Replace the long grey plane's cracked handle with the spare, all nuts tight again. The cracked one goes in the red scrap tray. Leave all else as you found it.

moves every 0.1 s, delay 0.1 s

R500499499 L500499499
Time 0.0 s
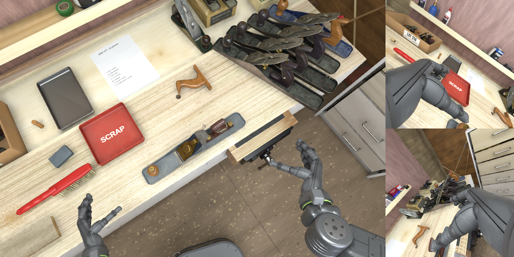C572 R561654284441543568580518557080t513490603i518589604m503590605r489590602l476588586e631625202 L439684255535536586594487467081t513510603i518411604m503411605r489410602l476412586e397683155

R500497499 L500497499
R500492499e500492501 L500492499e500493501
R501484499e500485501 L501484499e500485501
R501476498e500477500 L501476499e500477501
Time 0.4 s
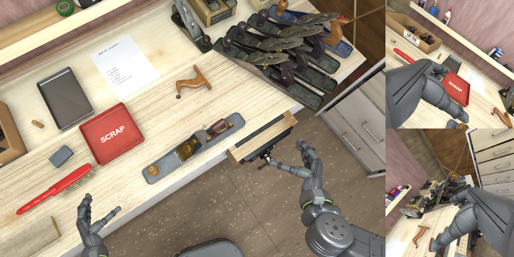C572 R561653284441543568580518557080t513490603i518589604m503590605r489590602l476588586e631624202 L439682255535536586594487467081t513510603i518411604m503411605r489410602l476412586e397682155

R501469498e499473499 L501469498e500474502
R501468498e499472499 L500468498e500473502
R500470499e499472500 L500470499e500473501
R500473499e499473501 L500473499e500474501
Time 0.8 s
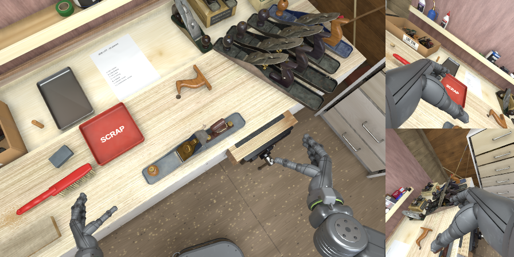C572 R561643284441543568580518557080t513490603i518589604m503590605r489590602l476588586e631616202 L439672255535536586594487467081t513510603i518411604m503411605r489410602l476412586e397674155

R500474499e499473501 L501474499e500474501
R501473499e500473500 L501473499e500474501
R501472499e500473500 L501472499e500473501
R501473498e500473501 L500473499e500474500
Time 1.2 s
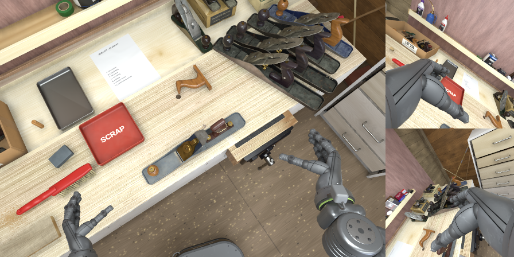C572 R561634284441543568580518557080t513490603i518589604m503590605r489590602l476588586e631607202 L439663255535536586594487467081t513510603i518411604m503411605r489410602l476412586e397665155

R500473498e500473501 L500473499e500473500
R500475499e499473501 L500474499e500474500
R500479499e500475502 L500478499e500475499
R501486499e500482503 L500486499e500482499
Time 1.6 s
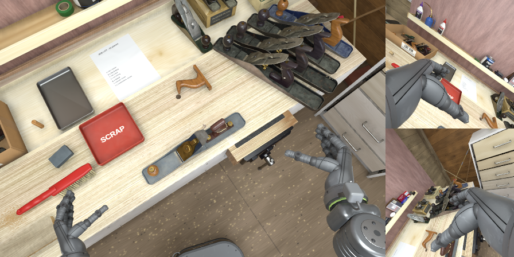C572 R561625284441543568580518557080t513490603i518589604m503590605r489590602l476588586e631598202 L439655255535536586594487467081t513510603i518411604m503411605r489410602l476412586e397656155

hold
hold
hold
hold
B500498501
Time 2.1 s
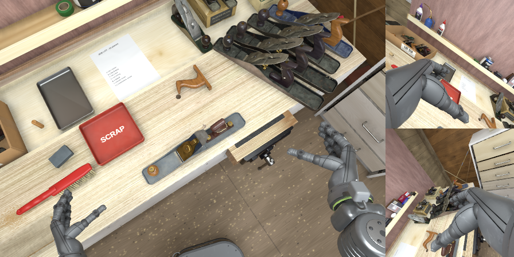C572 R561623284441543568580518557080t513490603i518589604m503590605r489590602l476588586e631593202 L439652255535536586594487467081t513510603i518411604m503411605r489410602l476412586e397651155

L501499498 B500492503
B500484507
B501476511
B501468514
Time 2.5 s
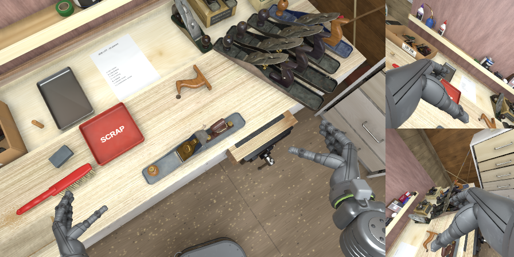C572 R562623285440543568579518559080t513490603i518589604m503590605r489590602l476588586e634593204 L441653254534536587594486469081t513510603i518411604m503411605r489410602l476412586e401651154

B501461516
B501455519
B502449522
B502444524
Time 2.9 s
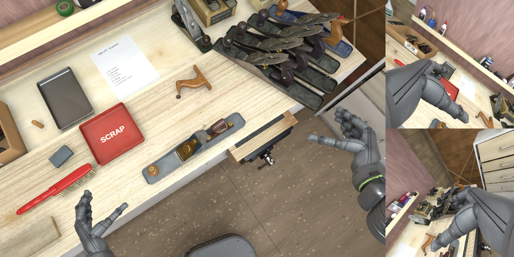C572 R572623293437543564576518563080t513490603i518589604m503590605r489590602l476588586e646594214 L453652255530536589596487474081t513510603i518411604m503411605r489410602l476412586e415651154

B503440526
B503437527
B503435528
B503434529
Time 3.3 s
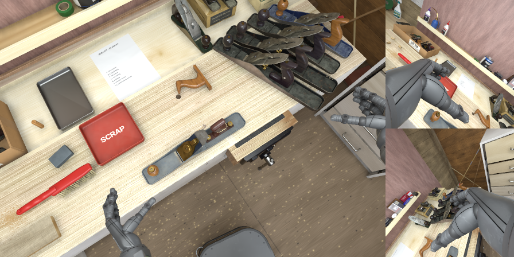C572 R585623304432543559571518568080t513490603i518589604m503590605r489590602l476588586e664593231 L469652258523536591597487481081t513510603i518411604m503411605r489410602l476412586e439651153

B503433529
B502434529
B502436528
B502439526
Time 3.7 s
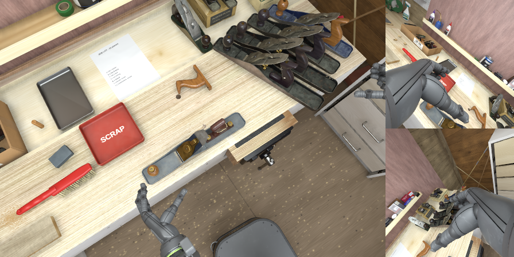C572 R597623317427543554565518574080t513490603i518589604m503590605r489590602l476588586e684593252 L485652261515536592598487489081t513510603i518411604m503411605r489410602l476412586e466651155

B502442525
B502447523
B502452521
B502458518
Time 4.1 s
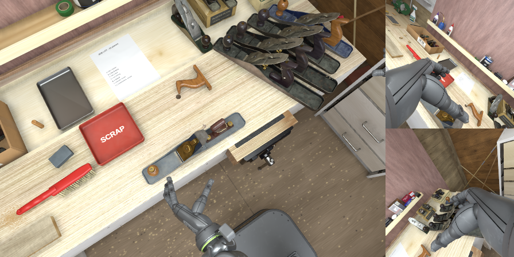C572 R609623331423543547559519579080t513490603i518589604m503590605r489590602l476588586e699593272 L502652267508536593599487497081t513510603i518411604m503411605r489410602l476412586e489651158

B501465515
B501473512
B501481509
B500488505
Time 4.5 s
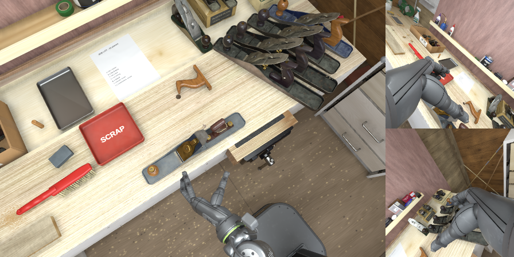C572 R615623339421543544555519581080t513490603i518589604m503590605r489590602l476588586e707593284 L510652270504536593599487501081t513510603i518411604m503411605r489410602l476412586e503651161

hold
hold
hold
hold
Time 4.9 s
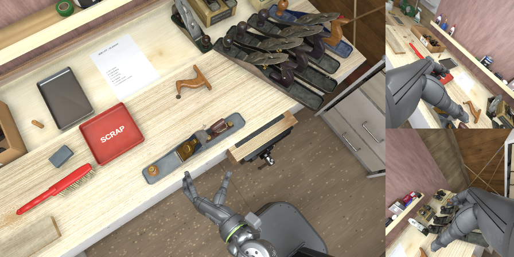C572 R615623339421543544555518581080t513490603i518589604m503590605r489590602l476588586e709593287 L511652270503536593599487502081t513510603i518411604m503411605r489410602l476412586e506651161

hold
hold
hold
hold
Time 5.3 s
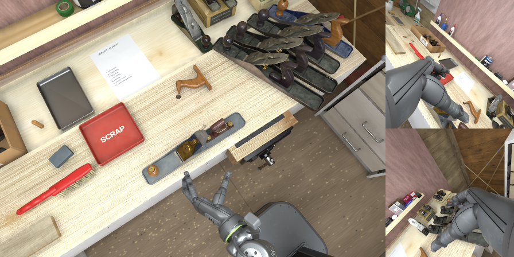C572 R615623339421543544555518581080t513490603i518589604m503590605r489590602l476588586e709593287 L511652270503536593599487502081t513510603i518411604m503411605r489410602l476412586e506651162

hold
L500500500
L499505506499501501500
L496516520495504503500e499518519
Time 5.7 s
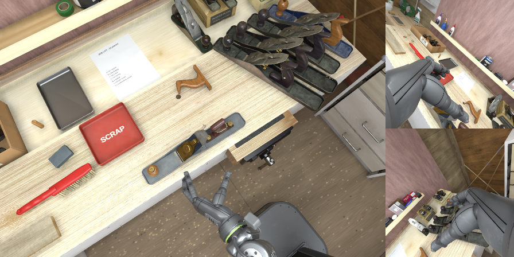C572 R615623339421543544555518581080t513490603i518589604m503590605r489590602l476588586e709593287 L511652270503536593599487502081t513510603i518411604m503411605r489410602l476412586e506651162

L493533537491506506500e501534535
L493553551487509508500e507550548
L497571558483510509500e514559553
L504581555482511509500e523562552
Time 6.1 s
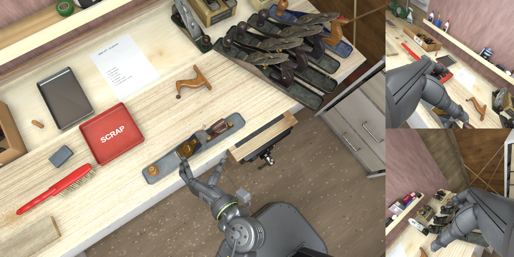C572 R615623339421543544555518581080t513490603i518589604m503590605r489590602l476588586e709593287 L509662280507544590600492496081t513510603i518411604m503411605r489410602l476412586e506660171

L510577545483510508500e527555544
L512561530487507506500e524542531
L509536515492504504500e516525518
L505516505
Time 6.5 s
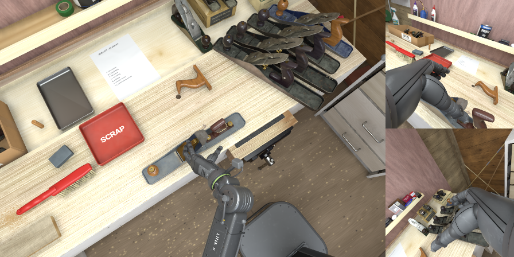C572 R615623339421543544555518581080t513490603i518589604m503590605r489590602l476588586e709593287 L511689297512562577599499485081t513510603i518411604m503410605r489410602l476412586e514679186

L502505500
hold
hold
hold
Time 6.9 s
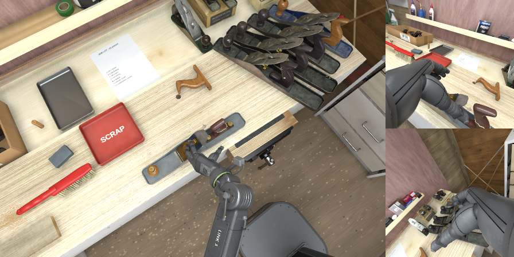C572 R615623339421543544555518581080t513490603i518589604m503590605r489590602l476588586e709594287 L511692298512564576599500484081t513510603i518411604m503410605r489410602l476412586e516682188

hold
hold
L501498498
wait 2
L500499498
hold
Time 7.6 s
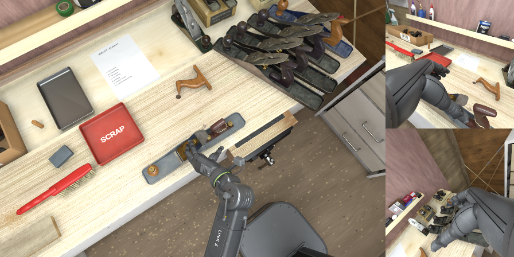C572 R615623339421543544555518581080t513490603i518589604m503590605r489590602l476588586e709594287 L512692298512564576599500484081t513510603i518411604m503410605r489410602l476412586e516682188

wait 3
R501502499497501503500
R503507500490502510500e505507502
R505514502480504519500e511515503
R505520502469506530500e517525505
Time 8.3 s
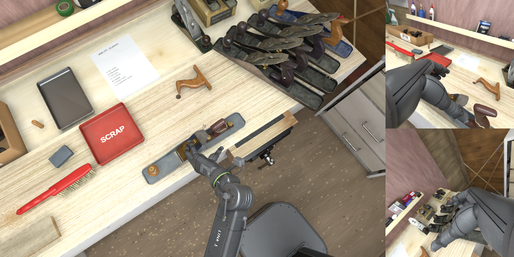C572 R615624339420542543555523580080t513490603i518589604m503590605r489590602l476588586e710594287 L511692297512564576599500484081t513510603i518411604m503410605r489410602l476412586e516682188

R504525502458508542500e521535507
R500525501447511553500e524545509
R496521501437514564500e524555510
R491514502427517572500e522565511
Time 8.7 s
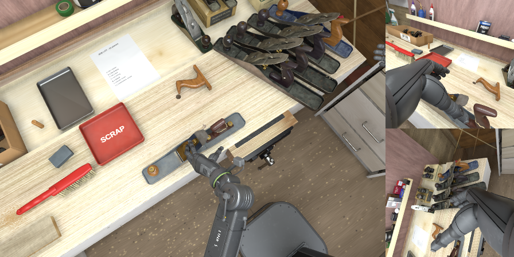C572 R616631340409521536539575553080t513490603i518589604m503590605r490590602l476588586e717605289 L511692297512564576599500484081t513510603i518411604m503410605r489410602l476412586e515682188

R488506508417520579500e515573513
R488501518408522584500e508580514
R490502530400523586500e497585516
R492511542393522586500e486589516
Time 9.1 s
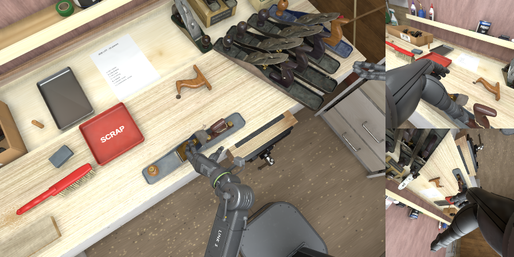C572 R612633344419483557458585467080t513490603i518589604m503590605r490590602l476588586e723628293 L512692298512564576599500484081t513510603i518411604m503410605r489410602l476412586e516682188

R489528549389520583500
R480551549386518577500
R467573541386516570500
R450587524389514561500
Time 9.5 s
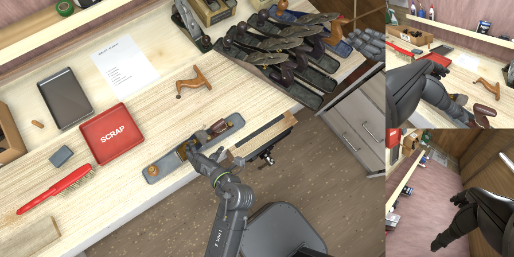C572 R610641360445515582424449459080t513490603i518589604m503590605r490590602l476588586e716657299 L512692298512564576599500484081t513510603i518411604m503410605r489410602l476412586e515682188

R432588503396513549500e432558515
R419576480407511536500e427541517
R414560461420508523500e426524518
R419546447433505512500e431512517
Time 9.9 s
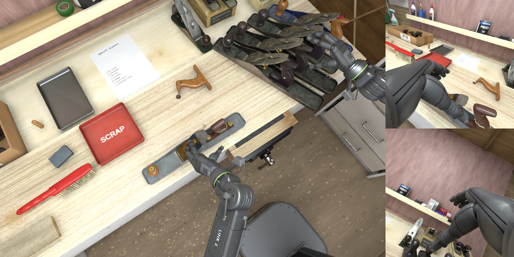C572 R590671364430559540474426562080t513490603i518589604m503590605r490590602l476588586e695678303 L511692298512564576599500484081t513510603i518411604m503410605r489410602l476412586e515682188

R430535441445502503500e439503514
R445525444458500498500e449498511
R461516454470499496500e461496508
R477509469481499496500e474496505
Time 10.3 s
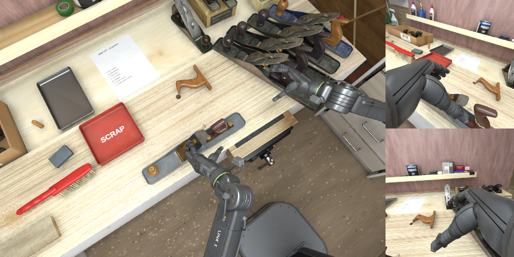C572 R564686345425566498482483597080t513490603i518589604m503590605r490590602l476588586e674681308 L511692297512564576599500484081t513510603i518411604m503410605r489410602l476412586e515681188

R490504483e486497503
hold
hold
R501499499500500500500
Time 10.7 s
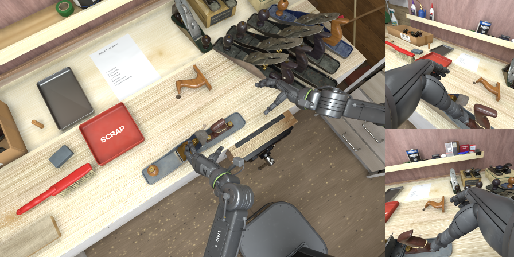C572 R558688337427567486481500598080t513490603i518589604m503590605r490590602l476588586e667680309 L511692297512564576599500484081t513510603i518411604m503410605r489410602l476412586e516681188

hold
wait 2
Li499500500m500510501r500506501l500501500
Li497500500m500537490r500528499l501515506
Li496500500m501549470r501552479l504541500
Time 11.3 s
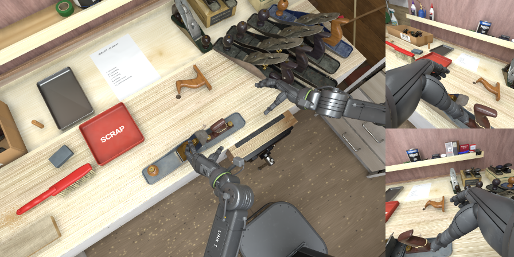C572 R558688337427567486481500598080t513490603i518589604m503590605r490590602l476588586e667680309 L511692297512564576599500484081t513510603i517411604m503416606r489414603l477413586e516681188

Li496500500m502538462r502548457l506553479
Lm502517470r500527459l504537462
Lm501504487l501515465
Lm500502494l500500483
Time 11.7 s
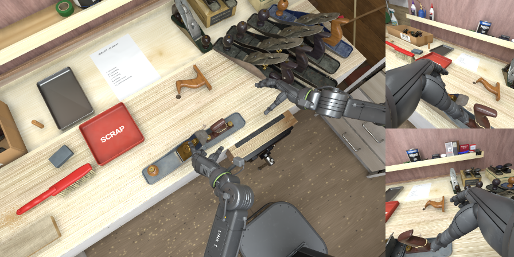C572 R558688337427567486481500598080t513490603i518589604m503590605r490590602l476588586e667680309 L511692297512564576599500484060t513510603i513412604m505463567r491467562l482468561e516681188

Lm500501496l501500497
Lm500500497r501500498l501500498
Ri499500500m500490501r500494501l500499500
Ri497500500m500463490r500472499l501485506
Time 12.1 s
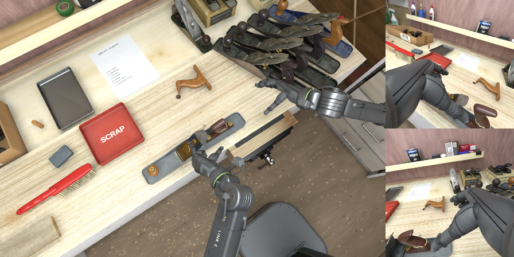C572 R558688337427567486481500598080t513490603i518589604m503589605r490590602l476588586e667680309 L511692297512564576599500484060t513511603i513412604m505464563r491467558l482468552e516681188

Ri496500500m501450470r501448478l504459500 Lr500500499
Ri496500500m502462462r502453460l506447479 Lr500500499
Rm502483470r501474457l504463462
Rm501496486r500494475l501485466
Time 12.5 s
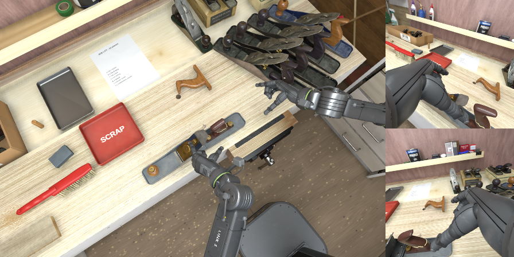C572 R558688337427567486481500598061t513490603i513589604m505539573r491535573l482538578e667680309 L511692297512564576599500484060t513511603i513412604m505463563r492467557l482468551e516681188

Rm500498494r500500490l500500483 Lr500499499
Rm500500496r500500496l501500496
Rm500500497r501500498l501500498 L504504499499499500500t500496501i500503501
L509515499499497500500t500488503i500512503m500500499r500500499l500499499
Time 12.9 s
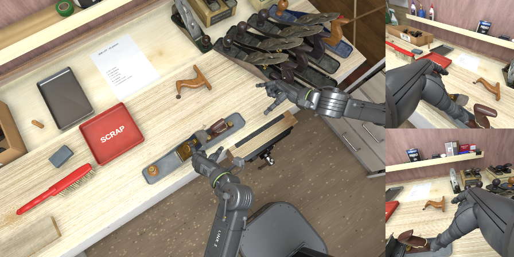C572 R558688337427567486481500598060t513489603i513588604m505536564r491534557l482533552e667680309 L511692297512564576599500484060t513511603i513412604m505463563r492466556l482468551e516681188

L516530500498495500500t500499500i500501500m500500499r499500500
Rl500500499 L523546500497493500500t499500500i500499500m500501500r499500500
L528556500496491500500t500503500i500495499m500500501r500500501e525528512
L531561500496490501500e528529514
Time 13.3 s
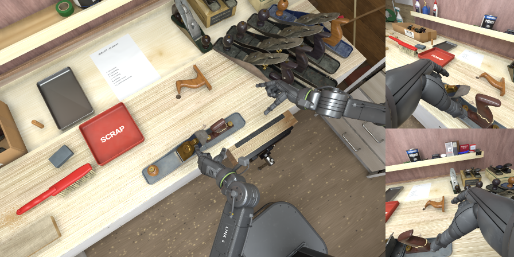C572 R558688337427567486481500598060t513489603i513588604m505537562r492534556l482532551e667680309 L516703298508566574599499490054t512506604i513416605m505464562r491466555l482467550e519686189

L530561501496490501500e530528515
L528558503496491501500e531526517
L520550508497492500500e528520519
L510538515498495500500r500500499
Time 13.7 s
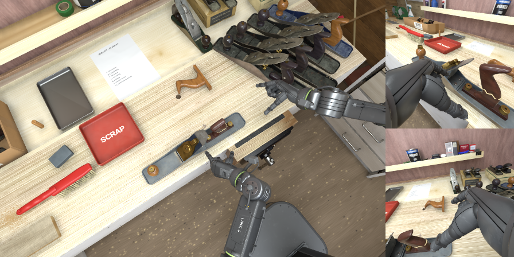C572 R558688337427567486481500598060t513489603i513588604m505537562r492534556l482532551e667680309 L525721298500569572600500500054t513506604i513415605m505463563r492466556l482467550e529696194

L500527522
L495519526
R500500499 L493516526
L493512522
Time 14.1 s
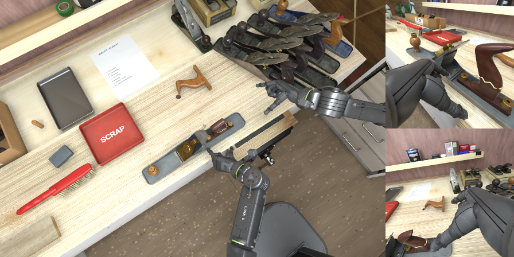C572 R558688337427567486481500598060t513489603i513588604m505537562r492534556l482532551e667680309 L526733306497571571600500504054t513506604i513415605m505463563r492466555l482467550e535699201

L495508516
L497503508500500500500
hold
hold
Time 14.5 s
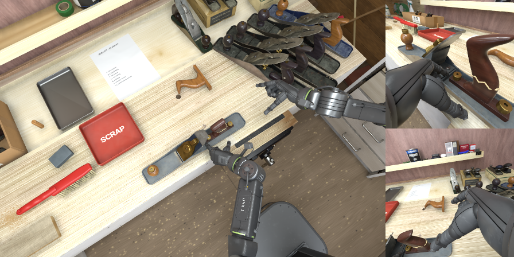C572 R558688337427567486481500598060t513489603i513588604m505537562r492534556l482532551e667680309 L524737312497571571600500504054t513506604i513415605m505463563r492466555l482467550e538699207

hold
hold
L495499507
L492499515
L496498522
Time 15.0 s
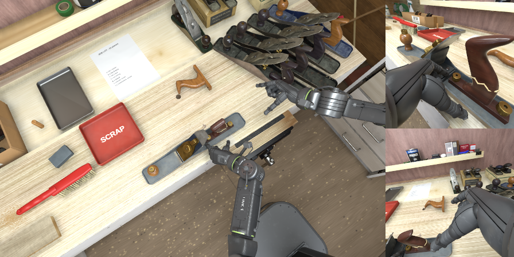C572 R558688337427567486481500598060t513489603i513588604m505537562r492534556l482532551e667680309 L523736313497571571600500504054t513506604i513415605m505463563r492466555l482467550e538699208

L504499523e509492526
L511498514
L513499502
L511499493
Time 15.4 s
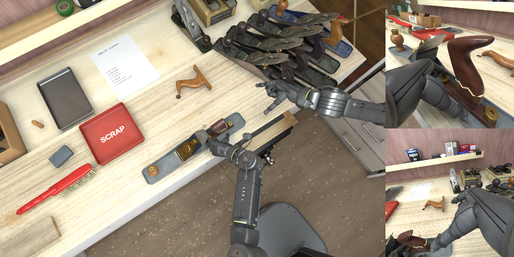C572 R558688337427567486481500598060t513489603i513588604m505537562r492534556l482532551e667680309 L524736320497571570600500505055t513506604i513413604m505463563r492466555l482467550e540697215

L507499490
L505499490i498507502
L505500492i497509502
L506500493i497510503
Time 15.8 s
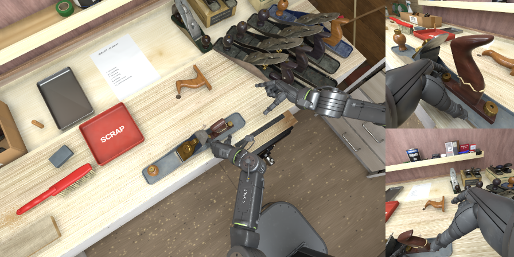C572 R558688337427567486481500598060t513489603i513588604m505537562r492534556l482532551e667680309 L525736317497571571600500504058t513506604i515409603m505463563r492466555l482467550e540698213

L507500494i497512503
L508500495i497513503
L508500496i498514503
L509500498i499514503
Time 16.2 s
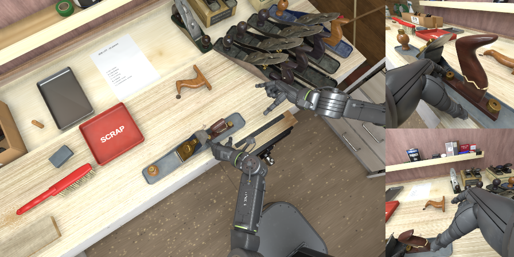C572 R558688337427567486481500598060t513489603i513588604m505537562r492534556l482532551e667680309 L526736315496571571600500505056t513506604i511412604m505463563r492466555l482467550e540698211

L510500499i501512503
L511500495i503509502
L509501491i504505501
L494501489500500500500i502496499
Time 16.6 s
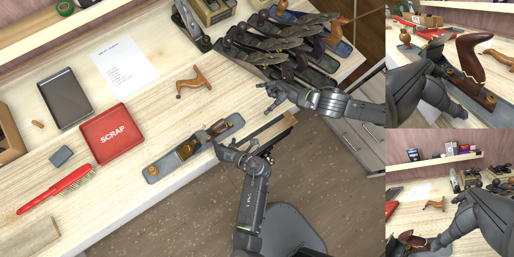C572 R558688337427567486481500598060t513489603i513588604m505537562r492534556l482532551e667680309 L529736314496571571600500505049t513506604i511427607m505463563r492466555l482467550e541699211

L479499490i501489498e488496492
L474499501i500488497e489492502
L479499512
L492499522
